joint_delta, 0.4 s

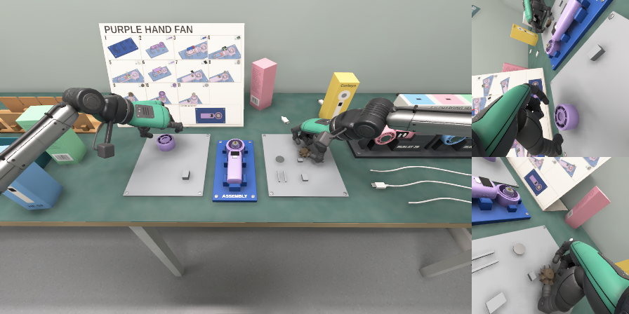R joints 109 56 -122 101 72 -28 27, 570 -200 9, 4 2 -100, 87 49 4, 28, tips 16 17 107, 16 77 108, 7 43 74, -10 40 66, -21 39 60. L joints 48 47 -36 94 73 -58 -60, 608 210 44, 45 8 -89, -25 97 -3, 41, tips 15 -9 117, 15 -85 118, 7 -43 74, -10 -40 66, -22 -39 59. Torso joints 210. Base. Head 0 39. Camera 156 0 450, 66 0 -75, 0 -100 0

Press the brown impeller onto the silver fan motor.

R490497500495489507506490t500506500i501492500m500500500r500500500l500500500 L500500500500500500500501t500501500i500500500m500500500r500500500l500500500 B500500500
